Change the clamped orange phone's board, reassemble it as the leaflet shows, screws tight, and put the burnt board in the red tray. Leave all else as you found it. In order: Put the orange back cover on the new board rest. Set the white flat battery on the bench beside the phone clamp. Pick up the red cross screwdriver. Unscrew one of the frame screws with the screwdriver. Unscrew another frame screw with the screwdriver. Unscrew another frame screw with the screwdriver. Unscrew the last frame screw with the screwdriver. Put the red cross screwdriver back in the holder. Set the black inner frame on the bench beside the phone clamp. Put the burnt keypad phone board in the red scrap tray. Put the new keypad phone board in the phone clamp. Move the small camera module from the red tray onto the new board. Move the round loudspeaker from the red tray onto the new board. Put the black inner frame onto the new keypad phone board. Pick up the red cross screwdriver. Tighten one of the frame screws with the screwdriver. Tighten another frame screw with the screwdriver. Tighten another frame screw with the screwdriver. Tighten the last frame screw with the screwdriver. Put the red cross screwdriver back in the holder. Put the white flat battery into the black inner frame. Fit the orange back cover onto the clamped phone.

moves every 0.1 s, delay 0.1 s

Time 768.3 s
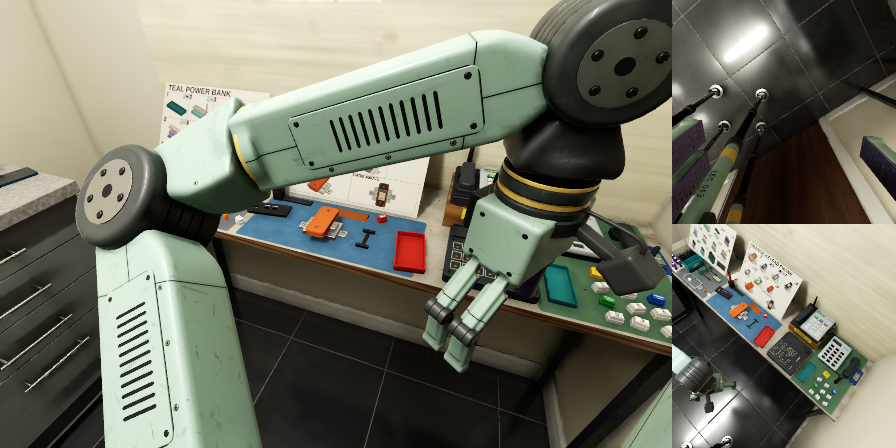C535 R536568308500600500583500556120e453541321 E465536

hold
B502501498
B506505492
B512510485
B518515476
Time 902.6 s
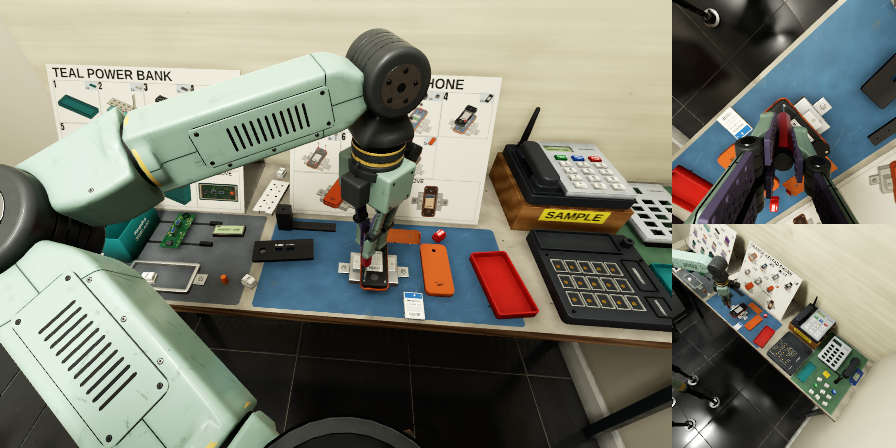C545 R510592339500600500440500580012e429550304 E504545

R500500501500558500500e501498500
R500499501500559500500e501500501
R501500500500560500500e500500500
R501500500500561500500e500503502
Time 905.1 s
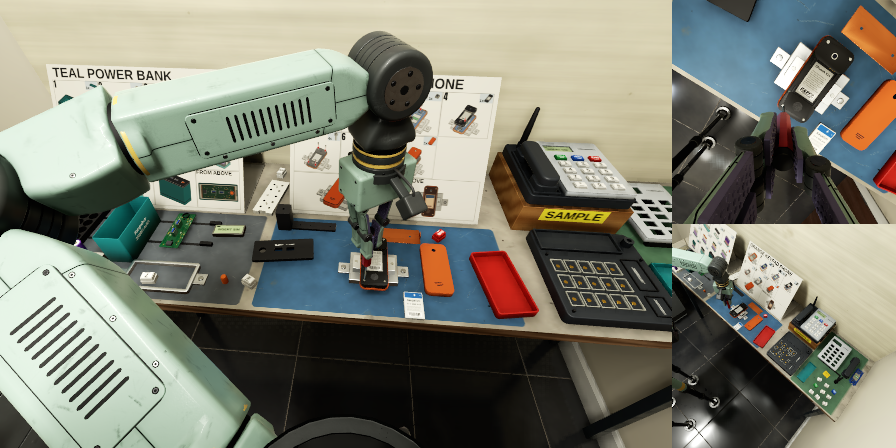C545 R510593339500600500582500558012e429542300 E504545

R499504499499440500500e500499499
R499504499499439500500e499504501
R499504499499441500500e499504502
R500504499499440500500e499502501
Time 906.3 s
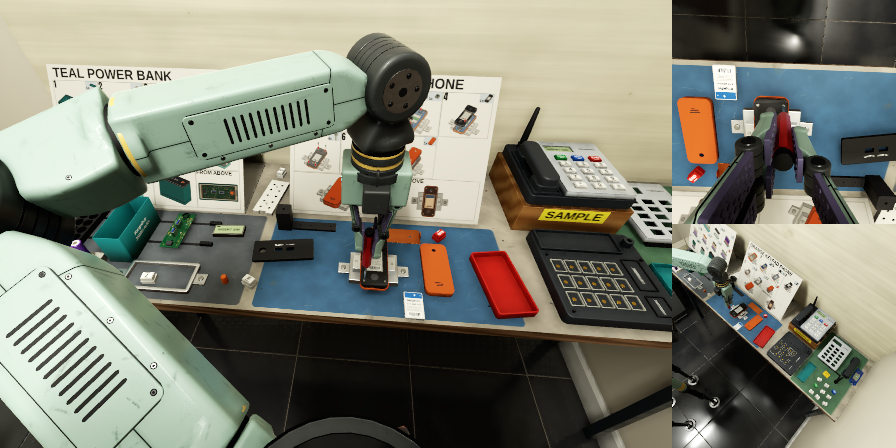C545 R510593339500600501400500496012e429542299 E504545

R501503499499441500500e500502502
R501503499499441499500e500501500
R501502500499443499500e500500500
R501500500499464499500
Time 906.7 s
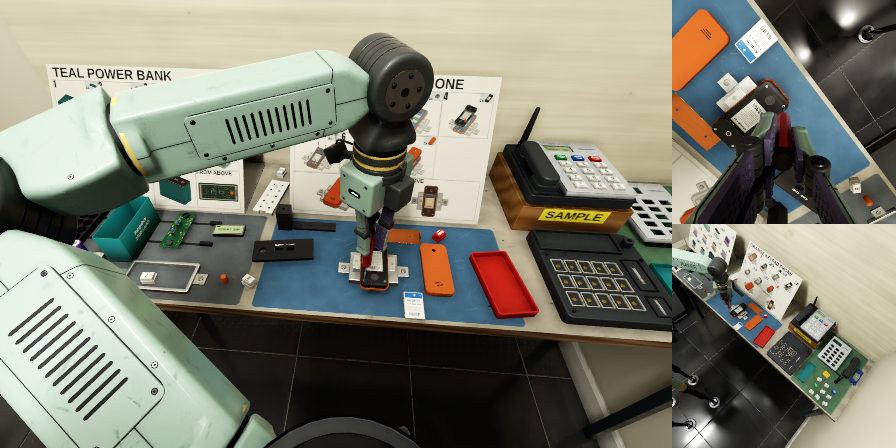C545 R510593339500600501444500417012e429542299 E504545

R501498500499485500500
R500497500
R500497499500503499500
R500499500500523499500
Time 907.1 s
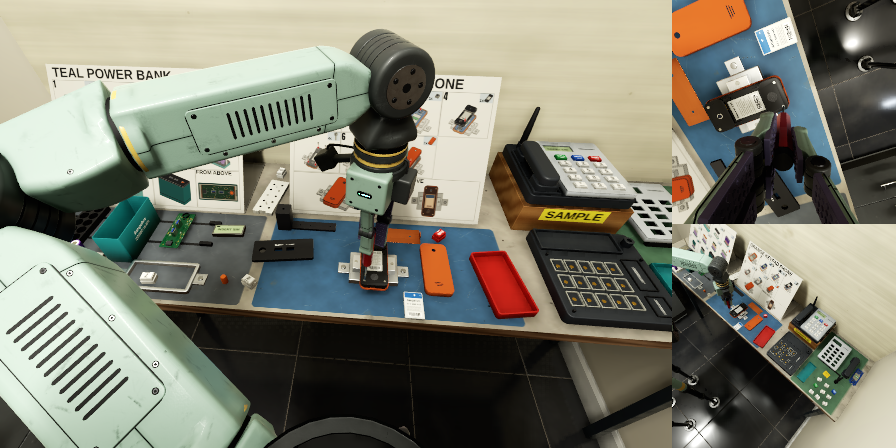C545 R510592339500600500455500411012e430541299 E504545

R500500500500545500500
R500500500500557501500e498521512
R499500500500560500500e499518509
R499500500500560500500e499511505
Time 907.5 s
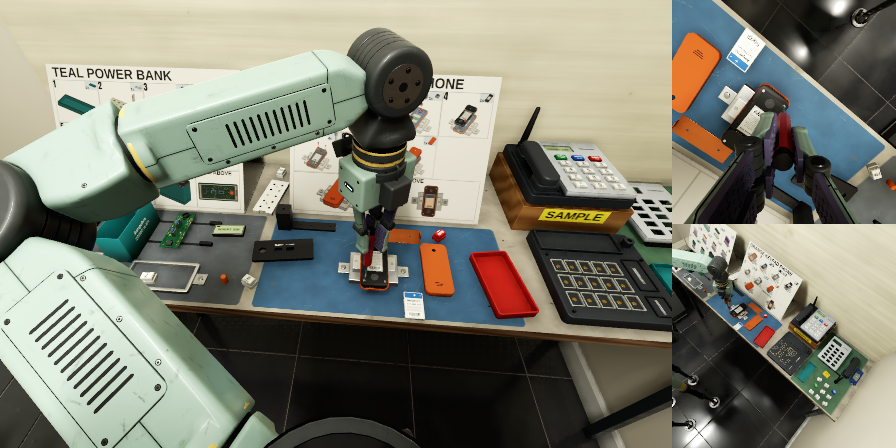C545 R510592338500600500410500456012e429548302 E504545

R499500501500558500500e499503501
R500500500501559500500e500500500
R500500500500560500500e500498499
R500500501500559500500e500500500
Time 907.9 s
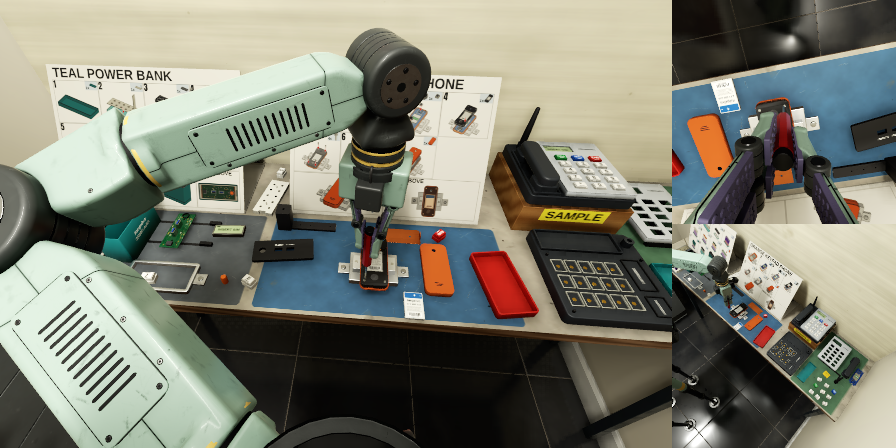C545 R510592338500600500408500539012e428551304 E504545

R500500501500559500500e500501501
R500500501500560500500e500497499
R500500500500558500500e500500500
R500500500500559500500e500502501
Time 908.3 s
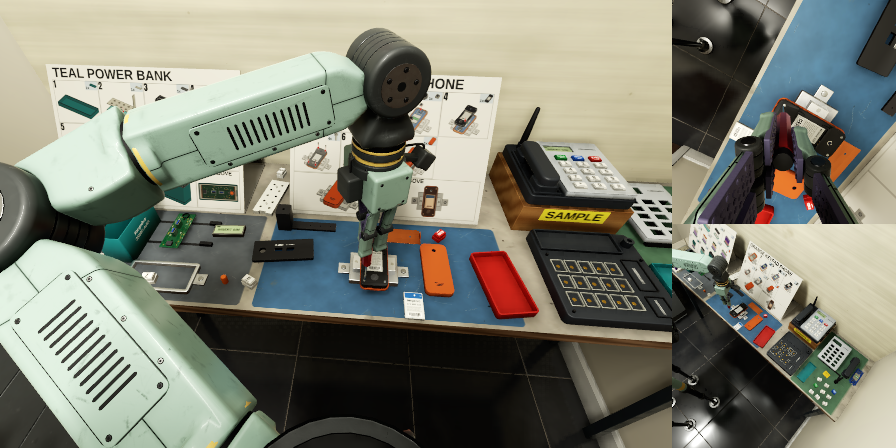C545 R510592339500600500469500595012e429550304 E504545

R500500501500558500500e500501501
R500500501500559500500e501500501
R501500500500560500500e500499500
R501500500500560500500e500499500
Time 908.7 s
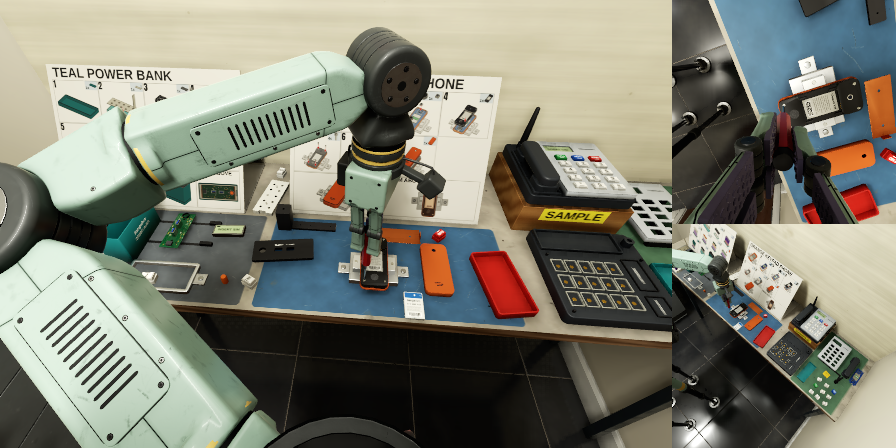C545 R510592339500600500551500586012e429550304 E504545

R500499500500559500500e500501501
R500500500500560500500e500498499
R501500500500560500500e500499500
R501500499500560500500e501500501
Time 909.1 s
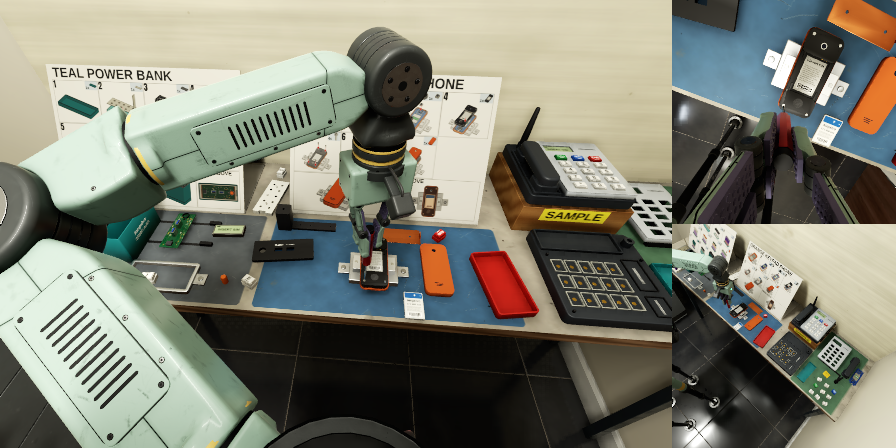C545 R510592339500600500598500519012e429550304 E504545

R501500500500556500500e500503502
R500501500500536500500
R500502500500514500500e500501500
R500504500
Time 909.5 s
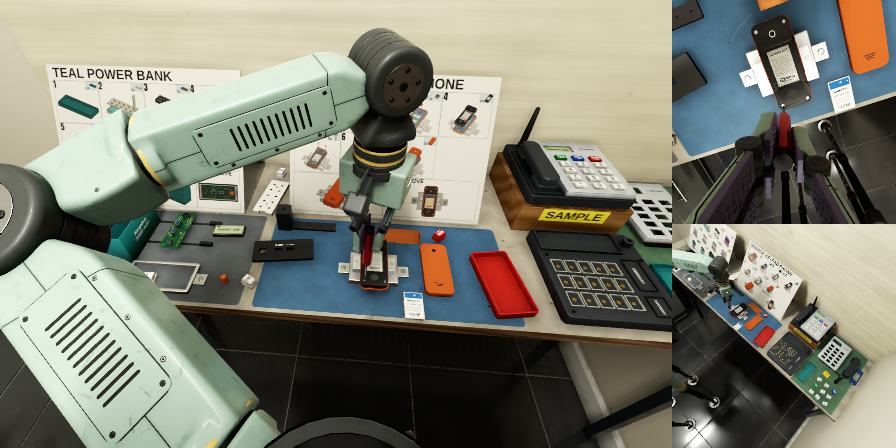C545 R510592339500600500590500456012e429551305 E504545

R500505500
R500503500500500500500
hold
hold
R500503500500476500500
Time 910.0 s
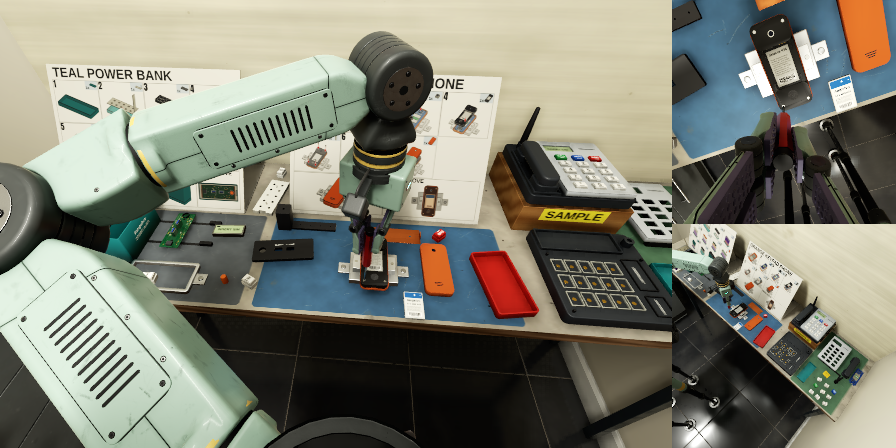C545 R510593339500600500590500456012e429551305 E504545

R500503500500453500500
R500503500500441500500e501471484
R499503500500441500500e500484490
R499503500500439500500e500496497
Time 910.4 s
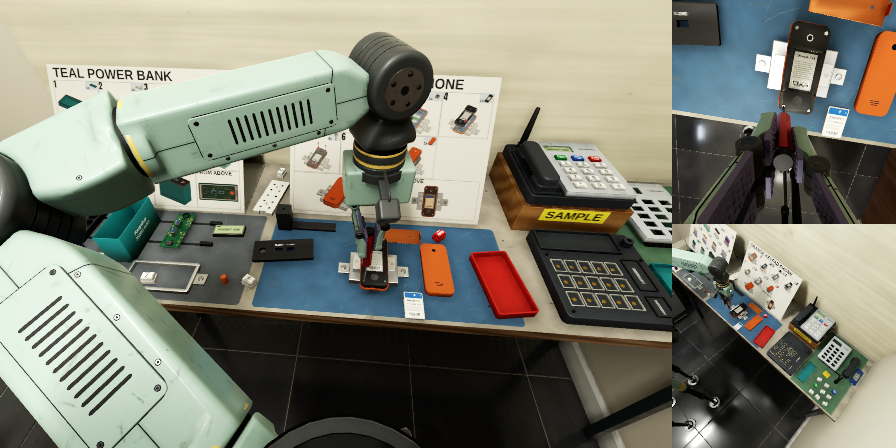C545 R510593339500600500598500518012e429544301 E504545

R499503500500440500500e499500499
R499503500499439500500e499503501
R499503500499440500500e499500499
R499503499499440500500e499499498
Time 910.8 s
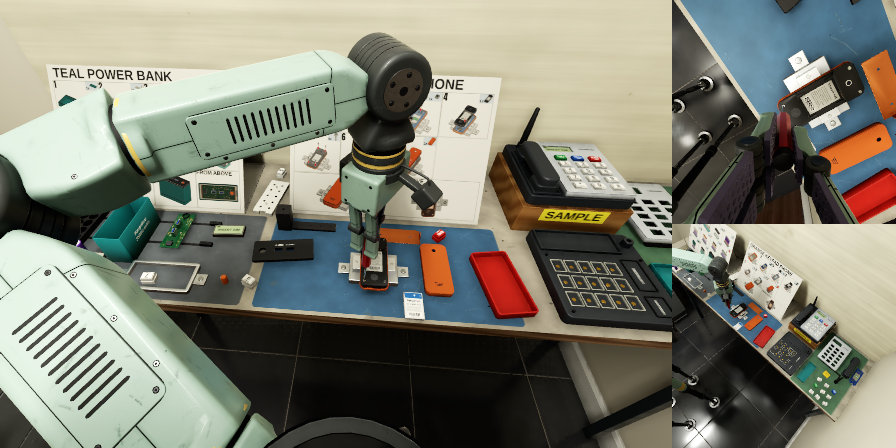C545 R510593339500600500551500586012e429543300 E504545

R499503499500440500500e498503500
R500503499500440500500e499500499
R500503499499439500500e500499499
R500503499499439500500e499503501
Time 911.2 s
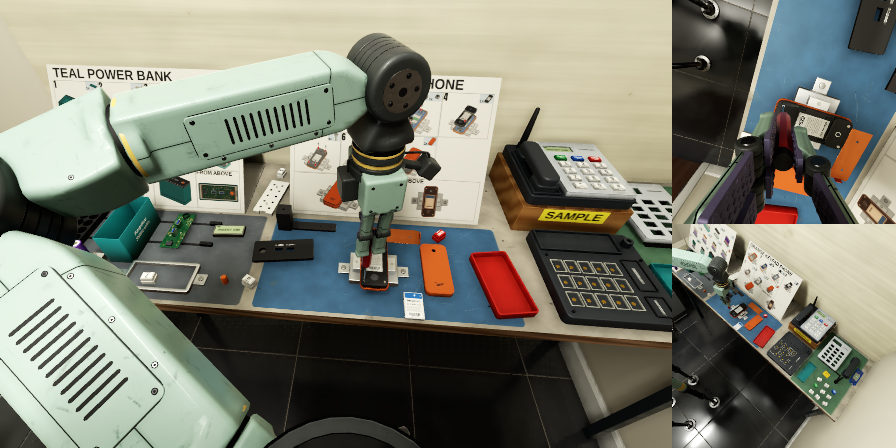C545 R510593339500600501469499595012e429543299 E504545

R500503499499439499500e499504501
R500503499499439499500e499502500
R501503499499440499500e500501500
R501503499500441500500e500500500
